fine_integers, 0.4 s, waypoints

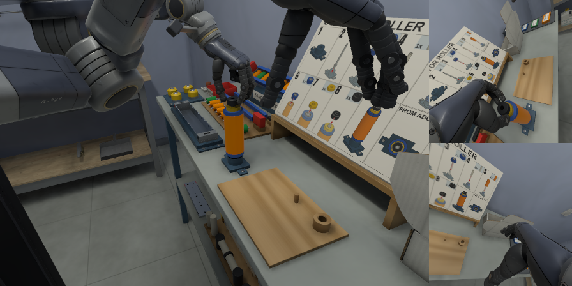R 490 -57 307, 0 0 -100, 100 0 0, 96, tips 15 -12 123, 21 106 124, 4 106 125, -13 107 122, -28 104 102. L 401 274 198, 0 0 -100, -91 41 0, 30, tips 16 -24 125, 24 -69 126, 6 -70 126, -9 -40 61, -21 -38 56. Base. Camera 379 -351 412, -4 88 -48, 100 1 -7
49030,-5743,30746,22215,22213,-47,9600,1493,-1204,12306,2112,10564,12424,394,10632,12533,-1255,10668,12163,-2815,10435,10223,40100,27410,19761,-17070,26368,-60,3033,1553,-2386,12480,2411,-6879,12562,593,-6957,12577,-949,-3983,6091,-2092,-3821,5593,0,0,0

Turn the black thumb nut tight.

49096,-5746,30713,22213,22215,-39,9600,1492,-1201,12307,2112,10562,12425,393,10631,12533,-1256,10666,12164,-2815,10434,10224,40074,27367,19685,-24572,19687,18,3033,1548,-2362,12481,2338,-6957,12562,596,-6949,12580,-988,-3978,6440,-2113,-3844,5867,8,9,1
